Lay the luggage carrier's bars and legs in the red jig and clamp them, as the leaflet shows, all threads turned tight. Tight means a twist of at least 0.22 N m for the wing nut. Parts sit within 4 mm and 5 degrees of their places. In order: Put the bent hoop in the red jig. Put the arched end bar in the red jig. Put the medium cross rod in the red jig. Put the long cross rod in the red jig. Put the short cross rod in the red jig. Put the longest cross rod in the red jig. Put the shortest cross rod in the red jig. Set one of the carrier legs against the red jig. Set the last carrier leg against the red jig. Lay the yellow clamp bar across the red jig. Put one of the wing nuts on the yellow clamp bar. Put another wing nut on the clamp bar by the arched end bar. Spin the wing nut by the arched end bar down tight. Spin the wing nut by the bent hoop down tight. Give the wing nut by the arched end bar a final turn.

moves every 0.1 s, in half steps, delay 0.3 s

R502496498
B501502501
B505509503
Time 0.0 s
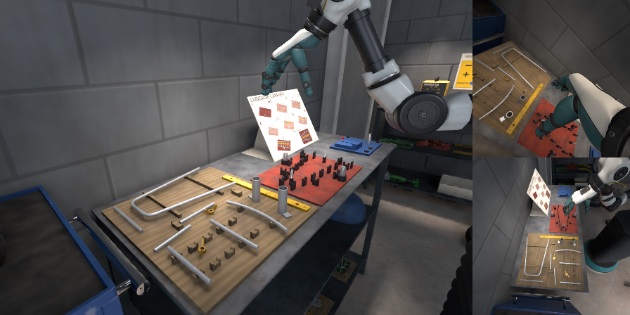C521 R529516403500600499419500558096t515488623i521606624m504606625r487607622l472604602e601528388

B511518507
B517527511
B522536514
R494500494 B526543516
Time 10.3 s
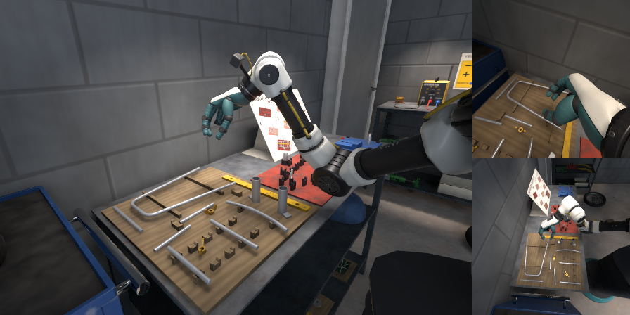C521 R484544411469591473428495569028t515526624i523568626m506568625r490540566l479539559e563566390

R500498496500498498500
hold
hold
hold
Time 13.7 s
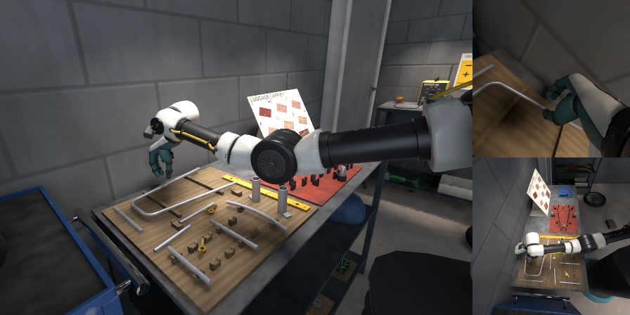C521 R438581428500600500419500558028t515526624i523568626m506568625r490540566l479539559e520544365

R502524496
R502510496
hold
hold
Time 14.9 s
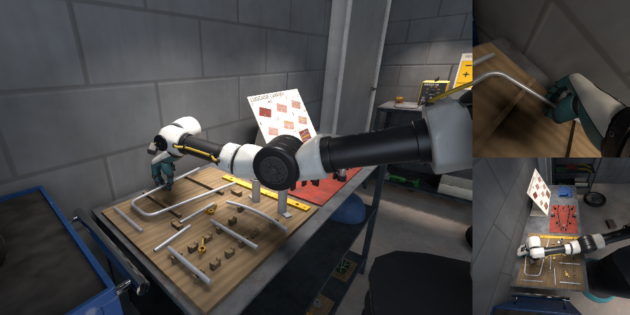C521 R438592428500600500418500557015t515531624i523560625m506562625r490540566l479539559e521547365

Rt500504500i500496500m500495500
Rt500504500i500496500m500495500
Rt500501500i500496500m500495500
Rt501510496i499496498m500496497r500500499l500500499
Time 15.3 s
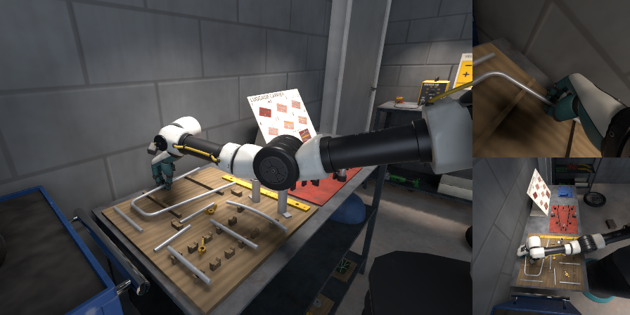C521 R438592428500600500418500557005t515535624i523555625m506556625r490540566l479539559e521547365

Rt502521491i498491495m500492494r500500497l500500497
Rt504530485i497487493m499488492
Rt503526488m499490494r500500497
Rt502521490m499491495r500500497l501501498
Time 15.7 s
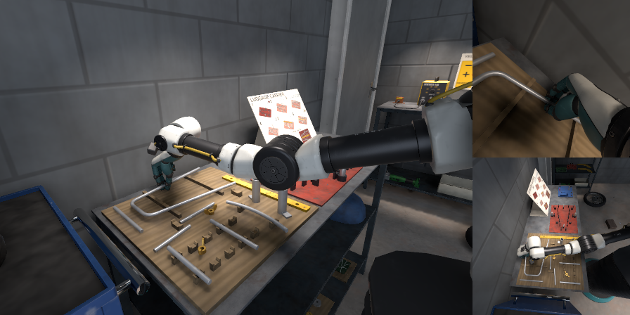C521 R438592428500600500418500557001t515537624i524553626m506552626r490540566l479539559e521547365

Rt502521489i496489495l501501498
Rt502522489m499491495r500500497l501501498
Ri496488495r500500497l500500498
Rt502522489l500500498
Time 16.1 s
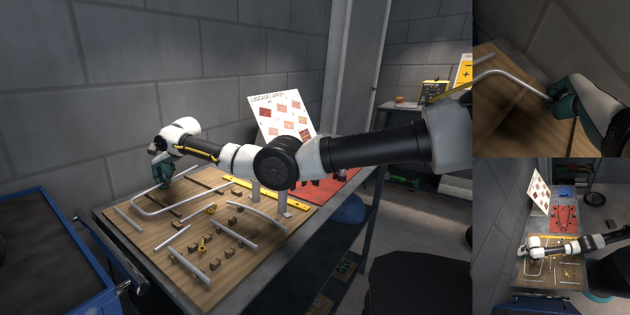C521 R438592428500600500418500557000t516545622i525551624m507548622r490540562l479540556e521547365

Rm500492496r500501497l500500498
Rl500501498
R504492498
Rt503519490i495486494r500501499l500501499
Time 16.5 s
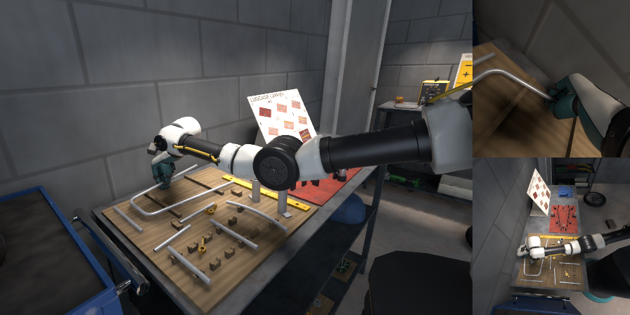C521 R438592428500600500418500557000t516546621i524552624m504546621r490540559l479540553e521547365

Rl500501499
R504494496t503519490r500501499
Rm502496497r499501499
Ri499484492
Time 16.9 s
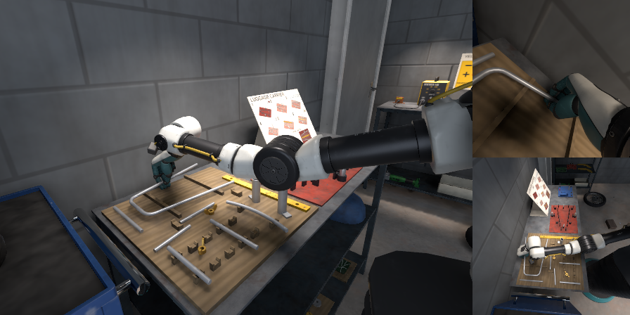C521 R438592428500600500418500557000t515547621i522553625m504545621r490541557l478541552e521547365

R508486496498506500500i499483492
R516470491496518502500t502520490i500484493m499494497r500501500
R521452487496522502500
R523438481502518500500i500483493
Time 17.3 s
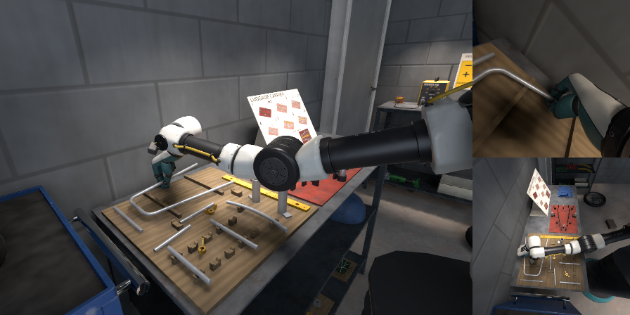C521 R438591428500600500418500558000t517547621i520554625m507545621r490542556l478542551e522548365

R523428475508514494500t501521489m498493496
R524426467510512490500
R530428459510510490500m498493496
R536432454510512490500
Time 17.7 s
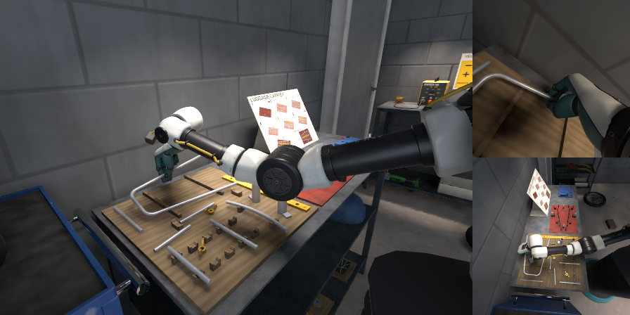C521 R441584426499600499425500566000t518548621i525553625m507545622r490543556l478542551e523552364

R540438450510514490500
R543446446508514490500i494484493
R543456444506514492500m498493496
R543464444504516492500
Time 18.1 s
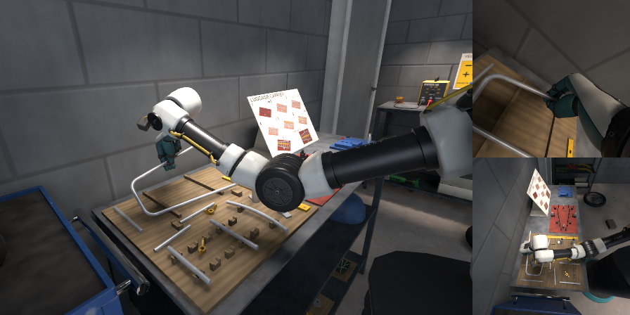C521 R448570418505600506432499573000t518548621i526552625m507545621r490543556l478542551e522555358

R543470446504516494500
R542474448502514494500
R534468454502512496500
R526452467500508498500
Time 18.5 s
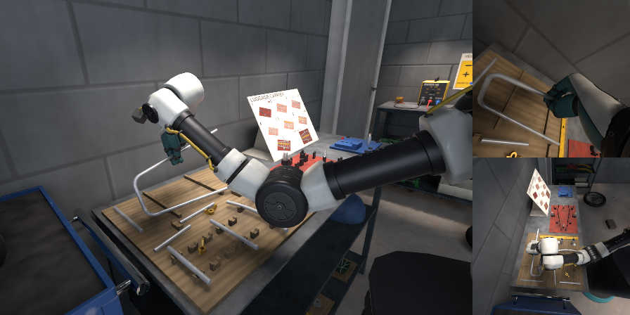C521 R456562408511599509440499580000t517548621i525552626m506544621r490543556l478542551e521559351

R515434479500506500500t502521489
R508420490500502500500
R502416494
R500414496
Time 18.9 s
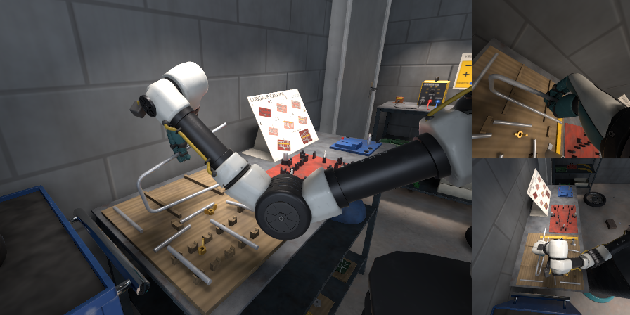C521 R463556401513599509446500584000t517548621i524552626m506543621r490543556l478542551e520561344

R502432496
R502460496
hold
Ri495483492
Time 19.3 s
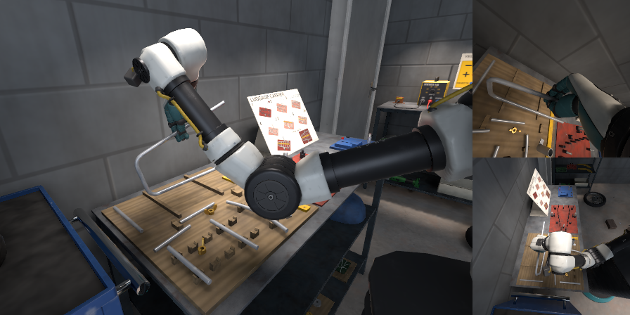C521 R463541400514599509446500584000t517548621i525553626m506544621r490543556l478542551e515551346

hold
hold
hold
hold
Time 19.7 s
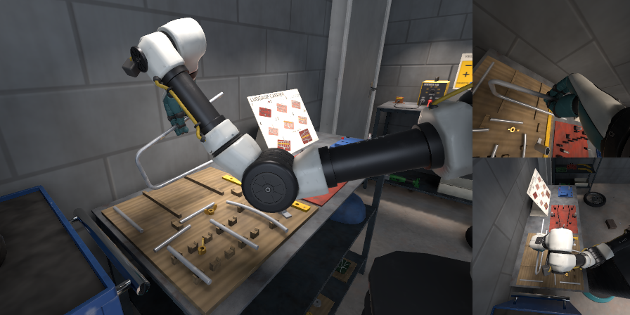C521 R463538400514599509446500584000t517548621i523553626m506543621r490543556l478542551e514548347

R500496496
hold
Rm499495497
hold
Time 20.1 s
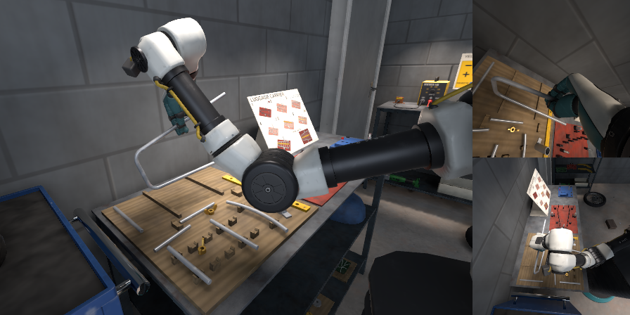C521 R463538400514599509446500584000t517548621i521554626m506543621r490543556l478542551e514548347

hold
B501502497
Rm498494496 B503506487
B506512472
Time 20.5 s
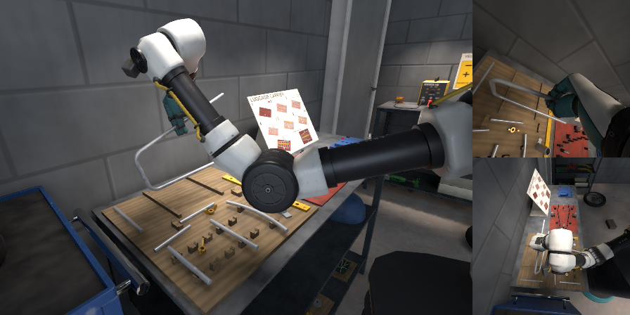C521 R463538400514599509446500584000t517548621i522554626m506544621r490543556l478542551e514548346

B509518457
B512524445
B515529435
B517532427
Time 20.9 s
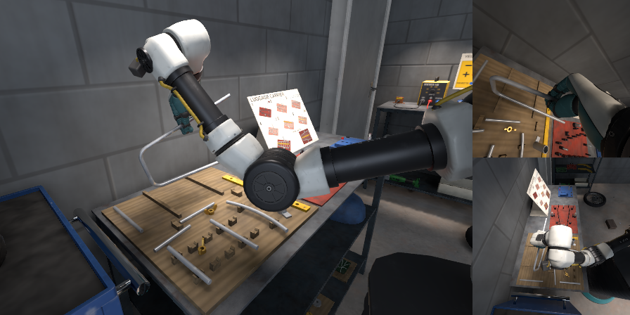C521 R466538403514599508449500586000t518548621i522554626m507544622r490543556l478542551e515548347

B518532424
B518532423
B517531427
B515529433
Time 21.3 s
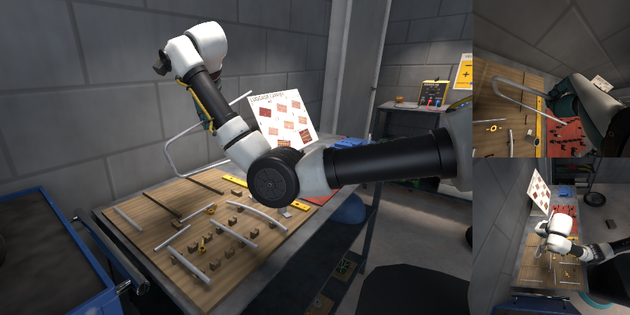C521 R481538414515599505468500595000t518548621i522554626m507544622r490543556l478542551e517548350

B513525442
B510520453
B507514467
B504508483
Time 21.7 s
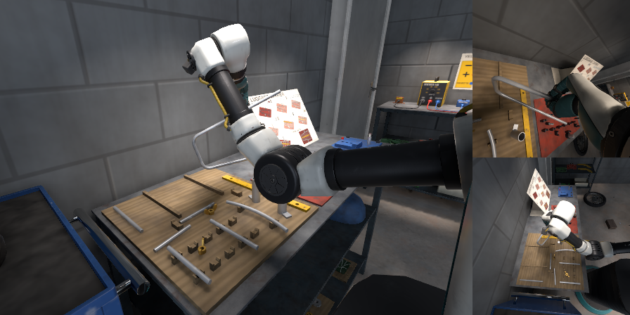C521 R497538423516599502486500599000t518548621i522554626m507544622r490543556l478542551e521548353

hold
hold
hold
hold
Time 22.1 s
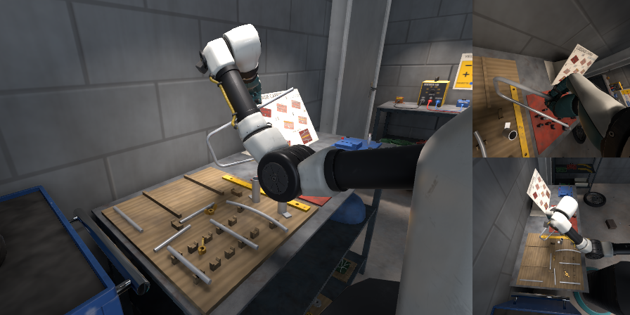C521 R506538426516599501496500600000t518548621i522555626m507544622r490543556l478542551e524548354

hold
R525496511500492502500
R553498528500486504500
R576500538500482506500
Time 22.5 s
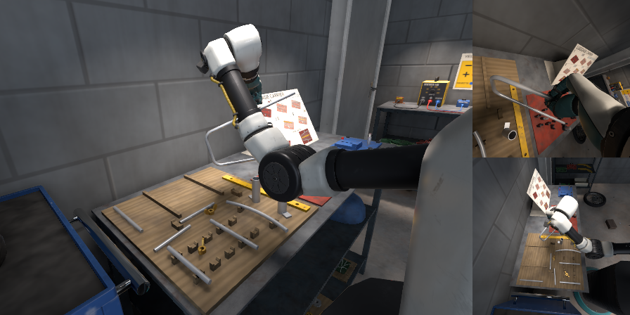C521 R506538426516599501496500600000t518548621i522554626m507544622r490543556l478542551e523548354

R576498538498480506500
R574498535498480506500
R572498531498480506500
R573500527500480506500
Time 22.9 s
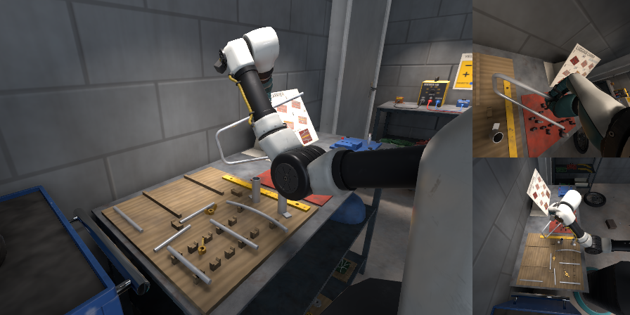C521 R514539430514599502489500599000t518548621i522555626m506544622r490543556l478542551e530550359

R575500522500480506500
R579502516498480506500
R581502510498482506500
R582504502498482506500
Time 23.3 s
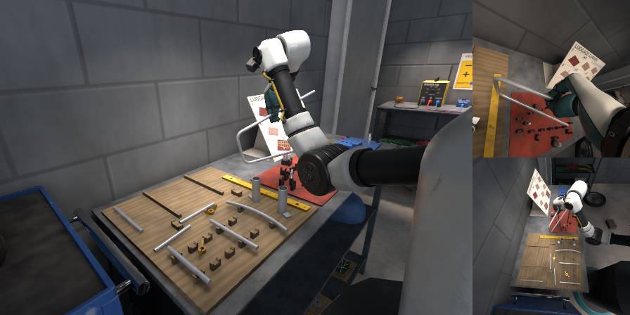C521 R528540438510599502475500597000t518548621i522555626m506544621r490543556l478542551e546553367

R580506496498482506500
R580506490498482506500
R579506486498482506500
R579506484498482506500
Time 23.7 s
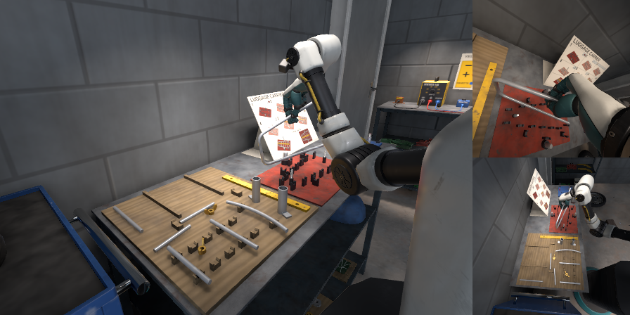C521 R546543440506600502461500592000t518548621i522554626m506544621r490543556l478542551e566556372

R579506484496482506500
R575506484496484506500
R567504485498484506500
R547500488
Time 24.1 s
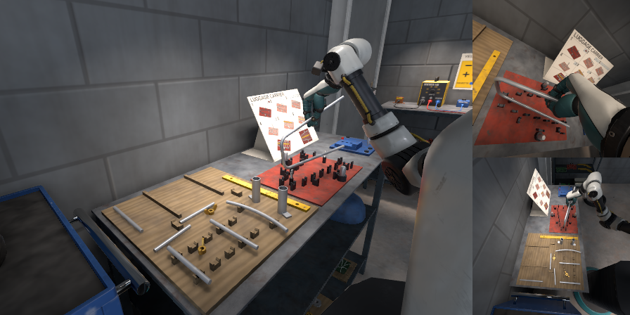C521 R561545439503600501450500587000t518548621i522555626m506544621r490543556l478542551e595555371

R524494491500494504500
hold
hold
hold
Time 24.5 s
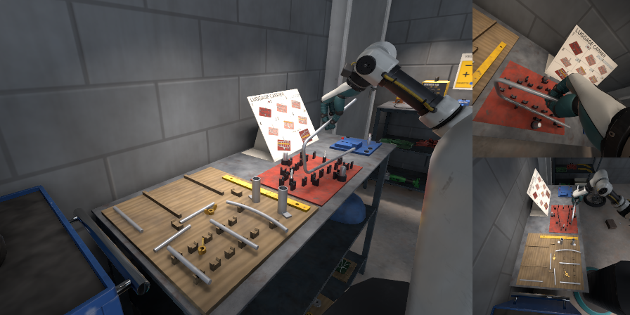C521 R573547436500600500443500582000t518548621i522555626m506544621r490543556l478542551e626542362

hold
hold
hold
hold
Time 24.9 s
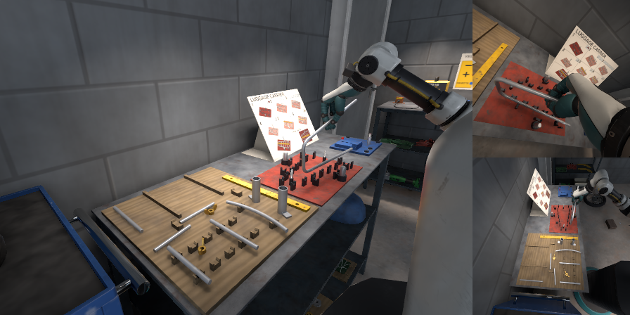C521 R573547436499600500442500581000t518548621i522554626m506544621r490543556l478542551e629539361

R498494496
R494494494 B500498500
R492494490 B500495500
R489494488 B500492500
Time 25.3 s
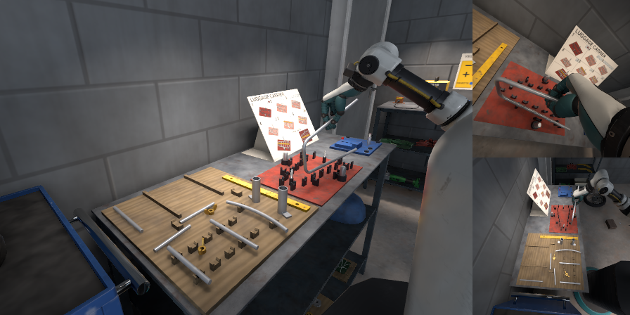C521 R573547436499600500442500582000t518548621i522555626m506544621r490543556l478542551e629539361

R487494487 B500491500
R481494483 B500489500
R475492481 B500487500
R473492479 B500486500
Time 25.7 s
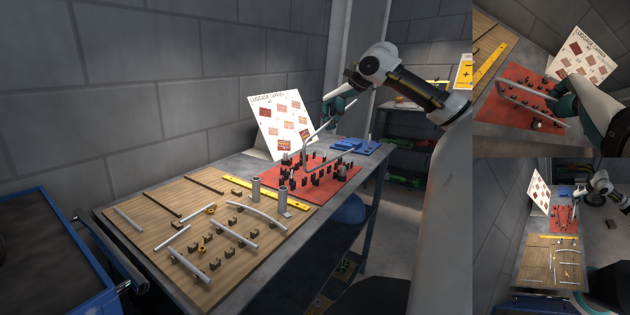C521 R573547436499600500442500582000t518548621i522554626m506544621r490543556l478542551e631539362

R473494477 B500485500
R473494475 B500484499
R471494475 B500483499
R471494477 B500484500
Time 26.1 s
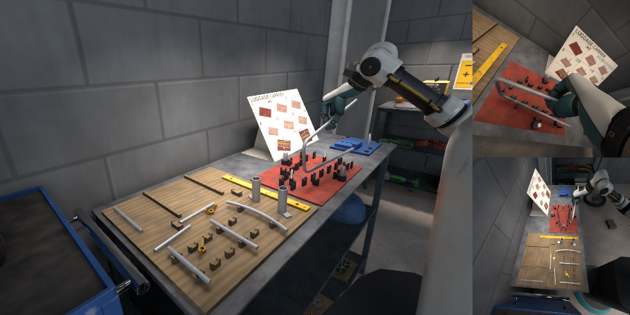C521 R573547436499600500442500582000t517548621i522554626m506544621r490543556l478542551e632542366

R469494475 B500484500
R469492475 B500484500
R471492475 B500484500
R475494479 B500485500
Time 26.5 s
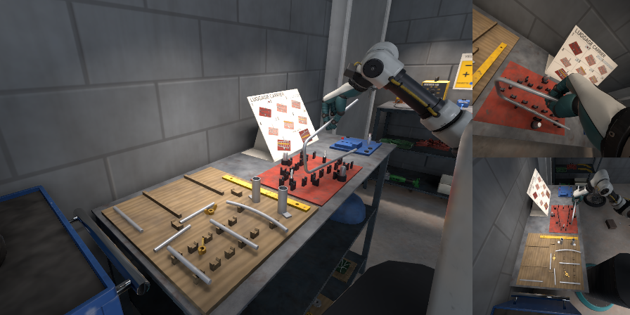C521 R573547436499600500442500582000t518548621i522555626m506544621r490543556l478542551e634546371

R479494481 B500487500
R479492483 B500489500
R481492485 B500491500
R483494487 B500492500
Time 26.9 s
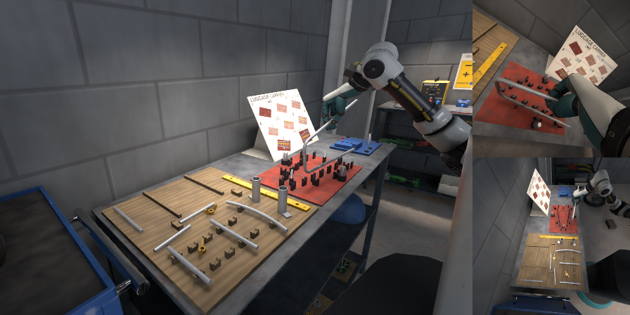C521 R573547436499600500442500582000t517548621i522554626m506544621r490543556l478542551e633551376

R490494490 B500495500
R496494494 B500497500
R496492494
hold
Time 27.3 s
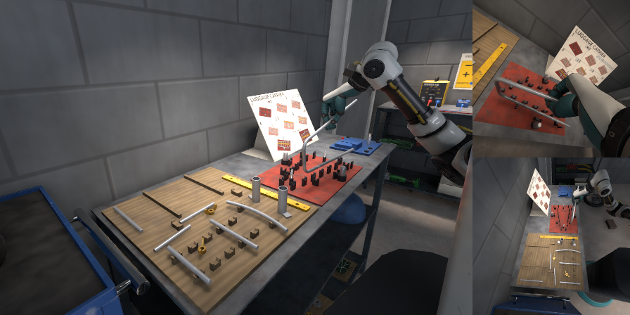C521 R573547436499600500442500582000t517548621i522554626m506544621r490543556l478542551e631555379

hold
hold
hold
R498508502498498502500
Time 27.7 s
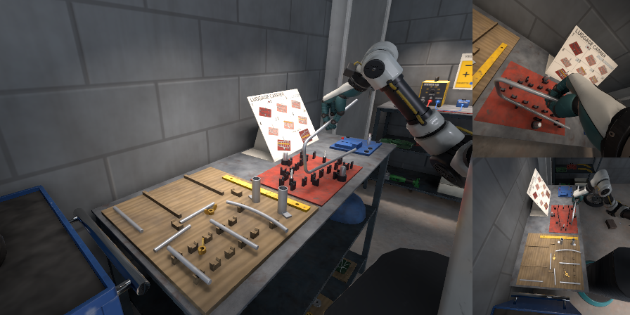C521 R573547436499600500442500582000t517548621i522555626m506544621r490543556l478542551e631556380

R494522506496496504500
R494532508494496506500
R494532506496496506500
R496530504
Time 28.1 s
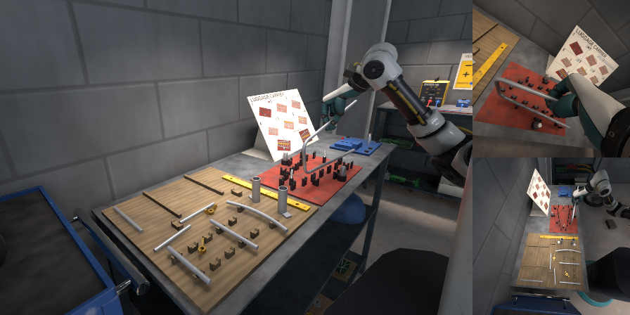C521 R573548436499600499442500581000t517548621i522555626m506544621r490543556l478542551e631555380

R496524502500498502500
R488516511500496502500
R479510523500492502500
R468508538498490502500
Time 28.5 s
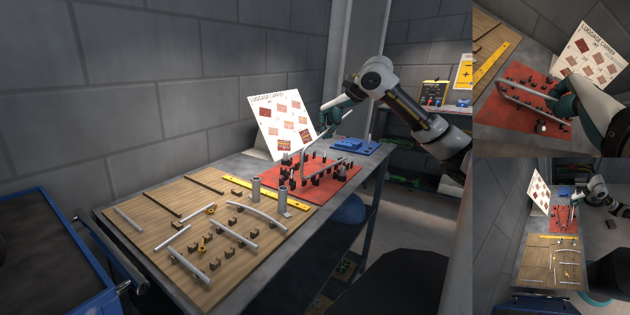C521 R572556438496600497440500580000t517548621i522555626m506544621r490543556l478542551e635556377

R460510546498488502500
R454518552496484504500
R455528554496482506500
R455538554494484506500
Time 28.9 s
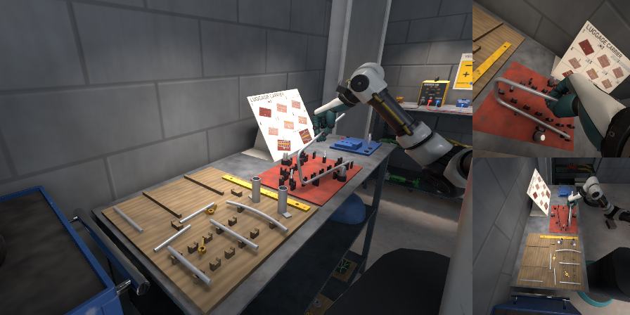C521 R569559442495600496436500577000t517548621i522555626m506543621r490543556l478542551e626562379

R456548552492486508500
R462556544490486508500
R468562538490488510500
R475562529490492510500
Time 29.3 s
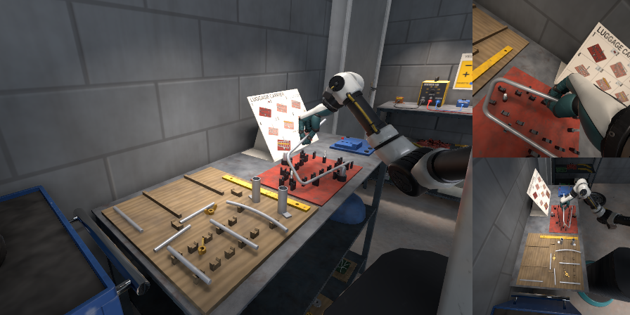C521 R559566455492599490427501569000t517548621i522555626m506543621r490543556l478542551e608563383

R481562523490494510500
R489554517492496508500
R492550510492498508500
R496542506492500508500
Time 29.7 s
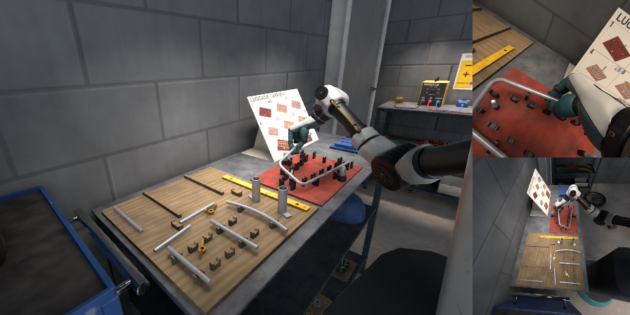C521 R553577461487598483422501563000t517548621i522555626m506543621r490543556l478542551e598561385

R498534502494500506500
R500528500494500504500
R500524498496500504500t501516492i499484494m499495497
Rt500506497i500495498m499498499
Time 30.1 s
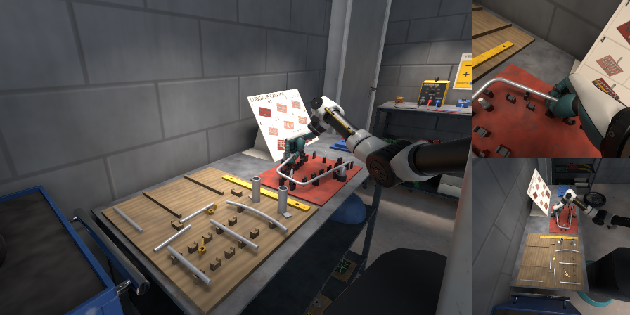C521 R550589464482595476421500561000t517548621i522555626m506543621r490543556l478542551e595559386

R504506496t500499500i499501500m500502500
Rt500496501i497503500m502505501
Rt500494501i498504500m502506501
Rt499477503i500511499m502516503r500497503l501498502
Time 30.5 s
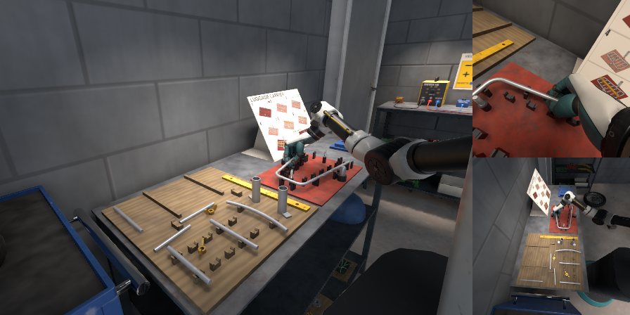C521 R550592465480595475420500560000t517549621i524555626m505542621r490543556l478542551e593558386

Rt497471503i501509499m501515503r500498504l500499503
Rt496466503m501518504r500498509l501498506
Rt494465502i501502499m500512502r500499506l500499503
Rt492475500m499508501r500500502l501498503
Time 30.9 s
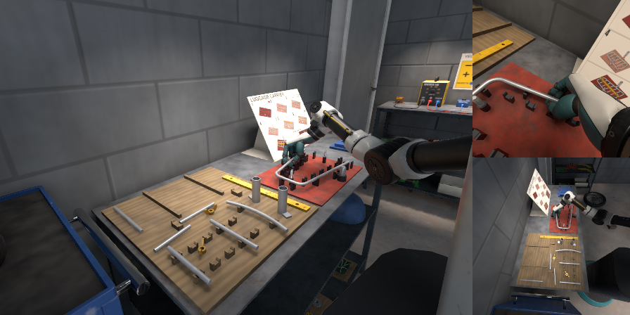C521 R549592465480595475420499560000t519546620i522563626m507552622r490542557l478541552e593557386

Rt497498501i501500500r500500502l501499503
Rt500512501m499503501r500500502
Rt502516501l500500502
Rm499503502l500500501
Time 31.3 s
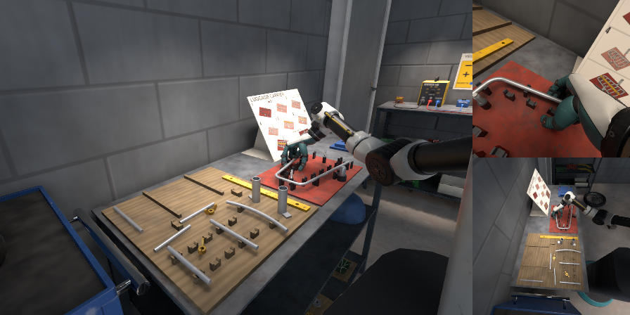C521 R550593465480595474420500560040t514512623i523568625m507566624r490540564l478539556e594558386

Rt501506500
Rt501506499i500495499m500499501
R498488496t501514497i499491498m500495499r500500497l500501498
R498470498t501516496i499491498m500494498l501500497
R498446498t500511497i499496499m500496498r500500497l501501497
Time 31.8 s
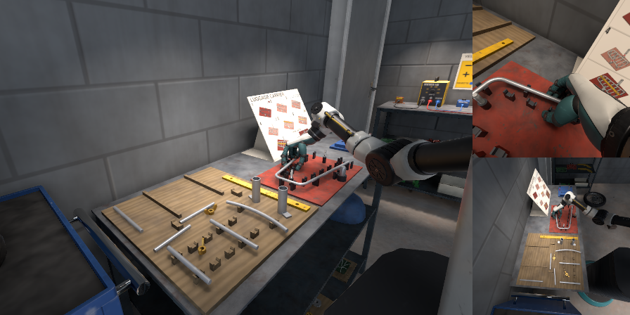C521 R550593465480595474420500560030t515522625i524568626m506566624r490540566l479539559e594558386

R500424500t497498501i501507501m501505502r500500502l500500502
R504430498t496493502i501508501m501506502r500500502
R502460496t499492502i501507501l500500502
Rm500502500r500500501l500500501
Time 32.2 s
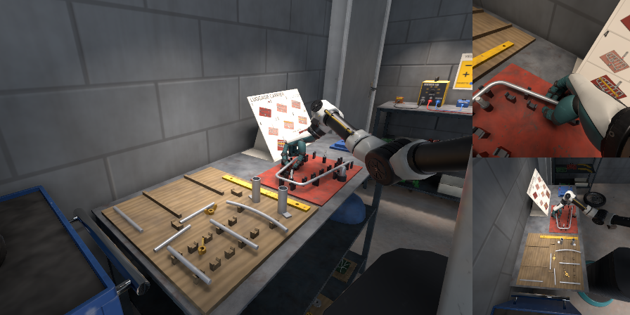C521 R550589465480594474420500561015t518532622i523562625m506562624r490540563l479539557e594557387

R498494496i500499500
hold
hold
hold
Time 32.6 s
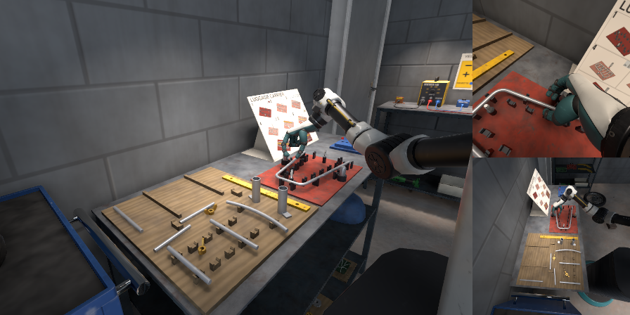C521 R550581465480595474420500561028t515526624i524568625m507568625r490540565l479539559e594555388

R502494496
R502492496
R502492496
hold
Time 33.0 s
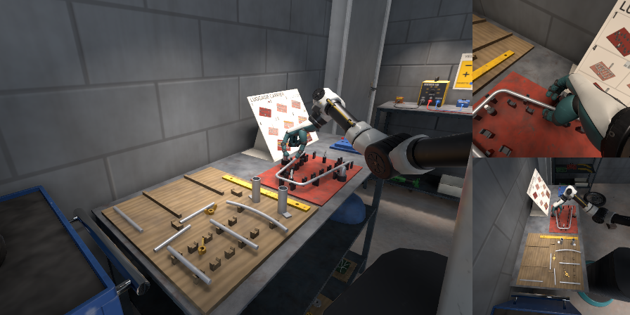C521 R550580465480595474420500561027t515525624i524568625m507568625r490540566l478539559e594555388

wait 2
Ri500502501m500499500
Rt500491502i499511502m499493496
Rt500478502i497525502m498479477
Rt500468500i494529500m499477461
